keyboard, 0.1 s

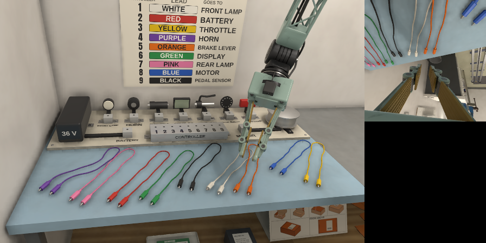R 228 441 635, -32 69 -65, 91 3 -42, 27. Base. Camera 1414, 3 49 87, 100 -6 0

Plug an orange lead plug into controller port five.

> a2 f13 s3 k2 e1 j1
